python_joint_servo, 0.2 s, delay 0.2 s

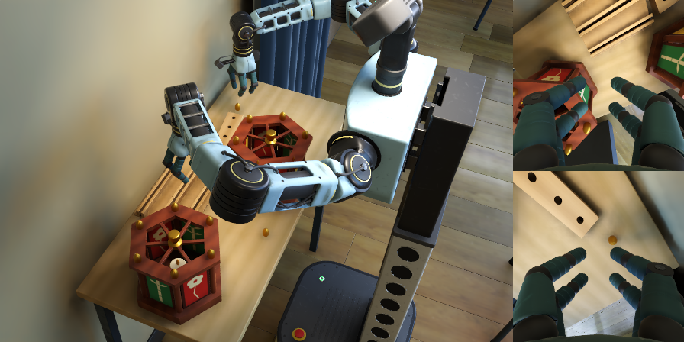R joints 92 50 -102 89 -88 80 -100, 520 -258 112, -1 0 -100, 76 -65 -1, 27, tips 19 -22 131, 19 22 131, -19 22 131, -19 -22 131. L joints 131 55 -123 110 -69 84 -71, 444 239 245, 0 0 -100, -48 -88 0, 28, tips 18 22 131, 19 -22 131, -19 -22 131, -19 22 131. Torso joints 695. Base. Camera -65 1085 1285, 25 -64 -73, -92 -39 2
right.servo_j([1.614, 0.866, -1.779, 1.556, -1.535, 1.395, -1.750])
right.gripper.move(0.027)
right.move_thumb(0.019, -0.022, 0.131)
right.move_index(0.019, 0.022, 0.131)
right.move_middle(-0.019, 0.022, 0.131)
right.move_ring(-0.019, -0.022, 0.131)
left.servo_j([2.278, 0.952, -2.150, 1.916, -1.197, 1.464, -1.246])
left.gripper.move(0.028)
left.move_thumb(0.018, 0.022, 0.131)
left.move_index(0.019, -0.022, 0.131)
left.move_middle(-0.019, -0.022, 0.131)
left.move_ring(-0.019, 0.022, 0.131)
torso.move(0.695)
base.move(0.000, 0.000, 0.000)

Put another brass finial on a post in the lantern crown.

right.servo_j([1.516, 0.844, -1.844, 1.408, -1.559, 1.252, -1.936])
right.move_thumb(0.019, -0.021, 0.131)
right.move_middle(-0.019, 0.023, 0.131)
left.servo_j([2.283, 0.951, -2.147, 1.914, -1.193, 1.471, -1.247])
left.gripper.move(0.027)
torso.move(0.693)
